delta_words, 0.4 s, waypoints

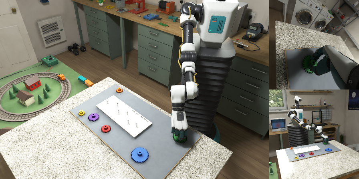R 223 833 668, 0 100 0, 4 0 -100, 18, tips 15 29 124, 23 62 125, 6 62 125, -10 40 66, -21 39 60. Base. Camera 869, -1 62 78, 100 2 0

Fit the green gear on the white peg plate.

R right 1 up 12 close 18t501515496i499493497m500493497r500500495l501500496 B500500500
